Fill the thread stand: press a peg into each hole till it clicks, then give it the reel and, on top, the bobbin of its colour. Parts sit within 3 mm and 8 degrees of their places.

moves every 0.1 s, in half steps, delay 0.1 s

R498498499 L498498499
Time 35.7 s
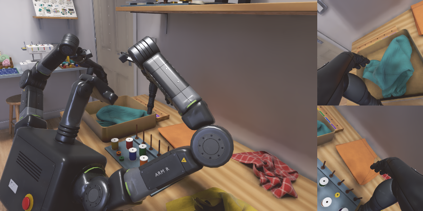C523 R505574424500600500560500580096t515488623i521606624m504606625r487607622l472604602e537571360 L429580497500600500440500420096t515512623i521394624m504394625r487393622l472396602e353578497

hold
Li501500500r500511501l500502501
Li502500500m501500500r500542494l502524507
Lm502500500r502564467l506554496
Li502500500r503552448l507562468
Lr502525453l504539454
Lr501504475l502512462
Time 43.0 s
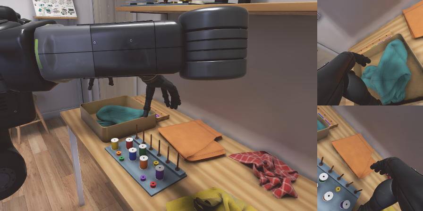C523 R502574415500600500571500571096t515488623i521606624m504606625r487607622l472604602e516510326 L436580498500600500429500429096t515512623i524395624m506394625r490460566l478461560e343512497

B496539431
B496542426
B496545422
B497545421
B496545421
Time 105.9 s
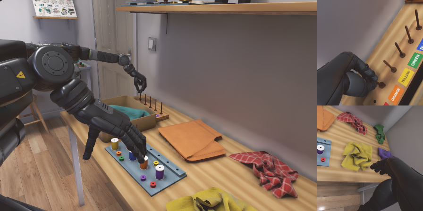C523 R480573351500600500599500514096t515488623i521606624m504606625r487607622l472604602e407537286 L474614584500600500401500483000t515460624i524450625m506449625r490460565l479461558e380550553

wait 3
L502496496
hold
hold
L499498497
hold
hold
L501500498
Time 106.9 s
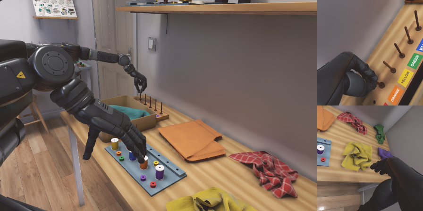C523 R480573351500600500599500514096t515488623i521606624m504606625r487607622l472604602e407537286 L474614583500600500401500483000t515460624i524450625m506449625r490460565l479461558e380550553

L503504499
L504506500
L503508499
L501508498
L498508499
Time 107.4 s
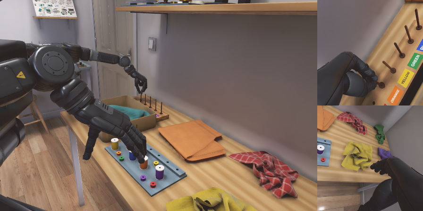C523 R480573351500600500599500514096t515488623i521606624m504606625r487607622l472604602e407537286 L475616583500600500401500483000t515460624i524450625m506449625r490460565l479461558e381550552

hold
hold
hold
L493498501
L488502500
L490518501t500499500
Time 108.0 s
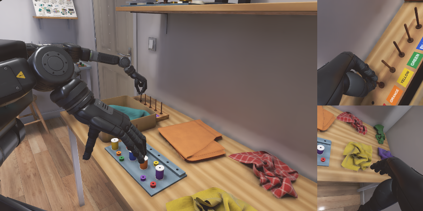C523 R480573351500600500599500514096t515488623i521606624m504606625r487607622l472604602e407537286 L474617584500600500401500483000t515460624i524450625m506449625r490460565l479461558e380551553

L496534500
L498542499
L501540498
L500534500
L497528501
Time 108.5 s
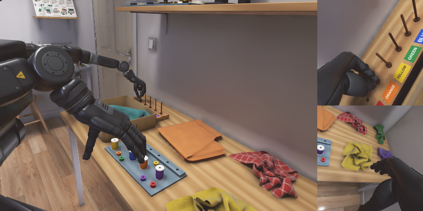C523 R480573351500600500599500514096t515488623i521606624m504606625r487607622l472604602e407537286 L473625584500600500401500483000t515460624i524450625m506449625r490460565l479461558e382554552

L496526500
L494528499e504504497
L494532499
L493534501501500503500i500499500
L492534502i500499501
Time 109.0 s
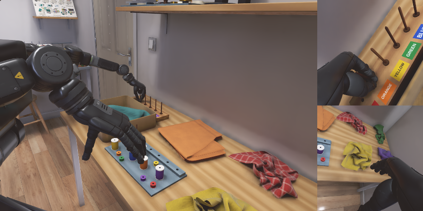C523 R479573351500600500599500514096t515488623i521606624m504606625r487607622l472604602e407537286 L473629584502600500402502483000t514461624i523452625m506450624r490460565l479461558e383555552

L490530501
L492522502
L492516502
L494514503
hold
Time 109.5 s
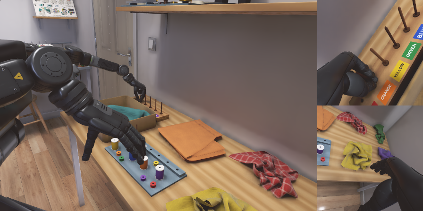C523 R479573351500600500599500514096t515488623i521606624m504606625r487607622l472604602e407537286 L473629583502600500401502483000t514461624i523452625m506450624r490460565l479461558e382555552

hold
L496506503
L499500502
hold
hold
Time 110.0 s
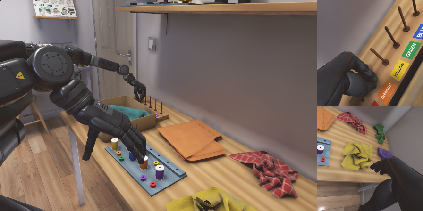C523 R480573351500600500599500515096t515488623i521606624m504606625r487607622l472604602e407537286 L473629584500600500401500483000t514461624i523452625m506450624r490460565l479461558e383555552

L499504502
L497510501
L497518501
L495526502
L493532501
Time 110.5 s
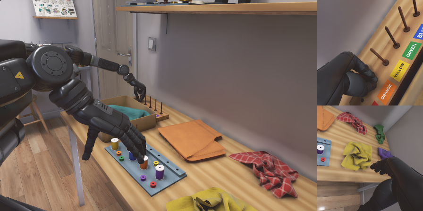C523 R479573351500600500599500514096t515488623i521606624m504606625r487607622l472604602e407537286 L474629584502600500402502483000t514461624i523453624m506451624r490460565l479461558e383555551

L490536501
hold
hold
L492524502
L495516502
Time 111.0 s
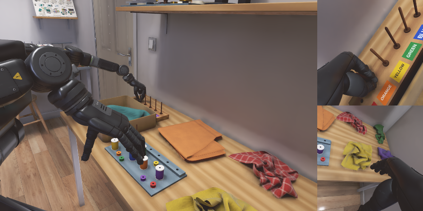C523 R479573351500600500599500514096t515488623i521606624m504606625r487607622l472604602e407537286 L474629584503600500402503483000t514461624i523453624m506451624r490460565l479461558e383556551

L495514502
hold
L495514502
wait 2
L497506501
L497500501
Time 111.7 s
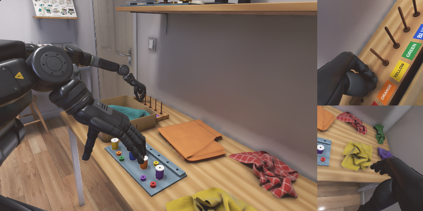C523 R479573351500600500599500514096t515488623i521606624m504606625r487607622l472604602e407537286 L474629584501600500401501483000t514461624i523453625m506451624r490460565l479461558e383555551

hold
hold
L497504501
L497510501
L496518500
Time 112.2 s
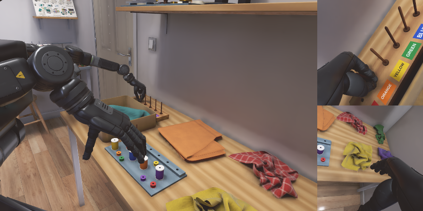C523 R479573351500600500599500514096t515488623i521606624m504606625r487607622l472604602e407537286 L473629584501600500401501483000t514461624i523452625m506450624r490460565l479461558e383555552

L496526500
L493532501
L490536501
L490536501
L490534501
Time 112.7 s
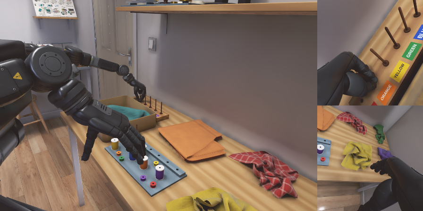C523 R479573350500600500599500514096t515488623i521606624m504606625r487607622l472604602e407537286 L474629584503600500402503482000t514461624i523453624m506451624r490460565l479461558e383556551

L493524501
L493516501
L496514500
hold
hold
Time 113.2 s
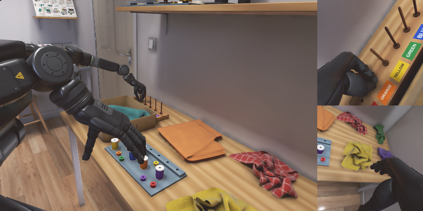C523 R479573351500600500599500515096t515488623i521606624m504606625r487607622l472604602e407537286 L474629584501600500402501483000t514461624i523453625m506451624r490460565l479461558e383555551

L497506501
L500498500t501502500i501494502m501495502l500500501
L500496500t501508500i502487502m501488502r500500501
L500496500t501512500i501482501m500484501l500500502
L501496498t500511500i501483499m500484500
L501496498i501483498m500489500
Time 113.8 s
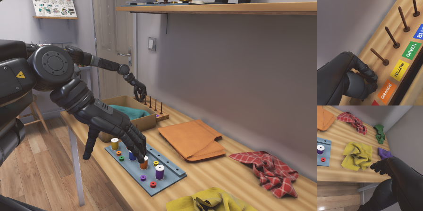C523 R479573351500600500599500515096t515488623i521606624m504606625r487607622l472604602e407537286 L473628584500600500401500483014t515469624i524443627m506438625r490460566l479461559e383555552

L500490500i500492498m500496500
L500486500i500498500m500500501
L498488499i499502500m500502500
Li500502501
hold
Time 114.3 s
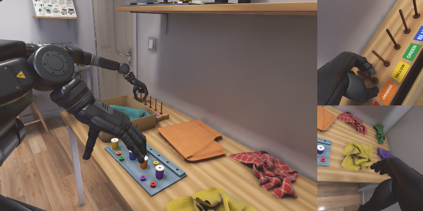C523 R480573351500600500599500514096t515488623i521606624m504606625r487607622l472604602e407537286 L474627584500600500401500483027t515474624i524432625m506432626r490460566l479461560e382554552

hold
L502496501t500494500i500505500m500506500
L503492504t500490500i500506500m500510500
L503492504t500495500i500506500m500505500
L502492501t500495500i500506500m500505500
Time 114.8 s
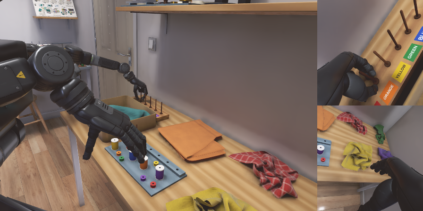C523 R480573351500600500599500514096t515488623i521606624m504606625r487607622l472604602e407537286 L474626585500600500401500483013t515467625i524438626m506440625r490460566l479461560e383554552

Lt500499500i500502500m500501500
Lr500500499l500500499
Lt500499500i500502500m500501500r499500500l500500499
hold
Lt500498500m500501500r500500501l500500501
Lm500501500
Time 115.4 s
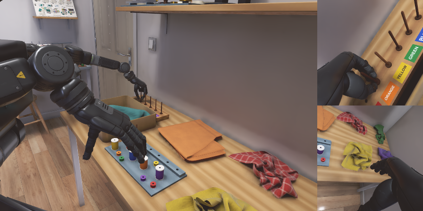C523 R480573351500600500599500514096t515488623i521606624m504606625r487607622l472604602e407537286 L474626584500600500401500483007t515465625i524442626m506442625r490460566l478461559e383554552

hold
Lt500495500i500506500m500505500
Lt500495500m500505500
Lt500494500m500506500
Lt500499499m500500499l501500499
Li499502499r500500499
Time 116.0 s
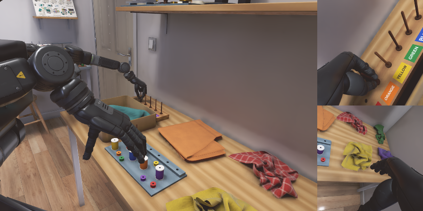C523 R480573351500600500599500514096t515488623i521606624m504606625r487607622l472604602e407537286 L474626584500600500401500483000t515460625i525446626m506448625r490460566l479461560e383554552

hold
Lr500500498l500500499
L500500500
L498506499
L497510501
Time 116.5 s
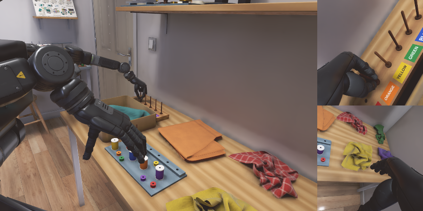C523 R480573351500600500599500514096t515488623i521606624m504606625r487607622l472604602e407537286 L474626584500600500401500483000t515461624i524447626m506446625r490460564l479461558e383554552

L497520501e508502498
L496528500
L496534500
L488542500
L486544501
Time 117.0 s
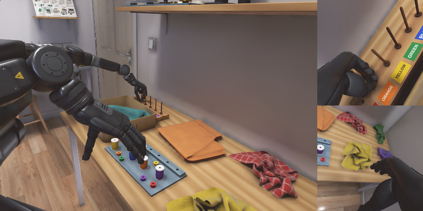C523 R479573351500600500599500514096t515488623i521606624m504606625r487607622l472604602e407537286 L475629584503600500402503483000t515460624i524449625m506447624r490460564l479461558e384556551

hold
L487536502
L493522501
L493516501
L493514501
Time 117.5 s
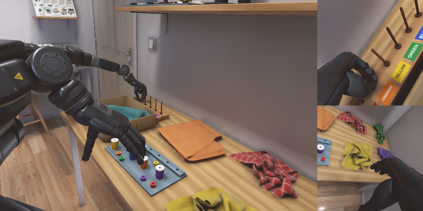C523 R479573351500600500599500514096t515488623i521606624m504606625r487607622l472604602e407537286 L474629584502600500402502483000t515460624i524448625m506446624r490460564l479461558e384555551

hold
hold
L493508501
L493500501
L493500501
hold
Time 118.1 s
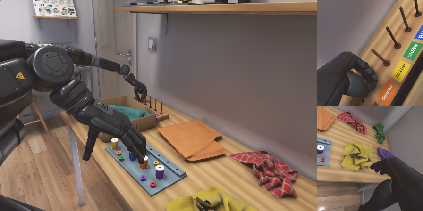C523 R480573351500600500599500514096t515488623i521606624m504606625r487607622l472604602e407537286 L474629584501600500401501483000t515460624i524447626m506446625r490460564l479461558e383555551

L496506500
L496512500
L493522501
L488530500
L486538501
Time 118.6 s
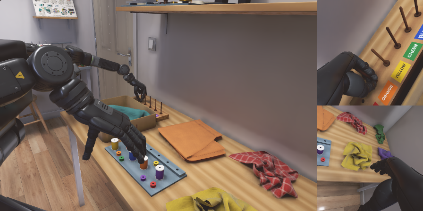C523 R479573351500600500599500514096t515488623i521606624m504606625r487607622l472604602e407537286 L474629585502600500402502483000t515460624i524448625m506447624r490460564l479461558e383555551

L485546503
L486548501
hold
hold
hold
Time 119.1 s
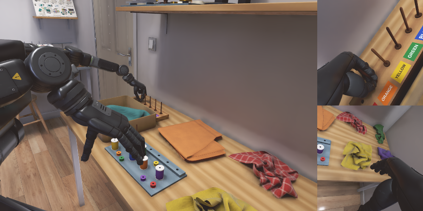C523 R479573350500600500599500514096t515488623i521606624m504606625r487607622l472604602e407537286 L474629585504600500402504482000t515460624i524448625m506447624r490460564l479461558e383556551

hold
hold
L483552502
L481556501
L480562503
L480566503
